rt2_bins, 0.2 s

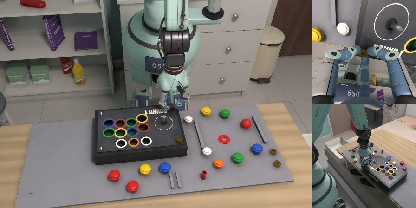R 324 7 856, 1 0 -100, -22 -97 0, 14, tips 0 -16 146, 11 10 146, -11 9 146. Base. Camera 1059 -87 1583, -71 4 -70, 5 100 1

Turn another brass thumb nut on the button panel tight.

0 128 129 128 128 128 127 254 128 124 130 134 130 132 126 136 132 128 128 128
